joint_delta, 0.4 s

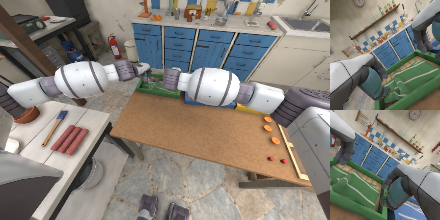R joints 99 20 -91 104 18 -85 90, 766 105 102, 30 -1 -95, 95 -3 30, 26, tips 21 35 153, 30 81 155, 6 81 155. L joints 78 63 -66 114 24 -53 63, 766 294 99, 30 -1 -96, -95 3 -30, 27, tips 22 -35 153, 30 -81 154, 6 -82 155. Torso joints 450. Base. Head 15 54. Camera 201 19 596, 56 15 -81, 26 -97 0

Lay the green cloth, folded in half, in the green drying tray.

R524494563463683499402499t500500501i500500500m500500500 L577489501472708385394500t500500500i500499500m500499500 B500500500
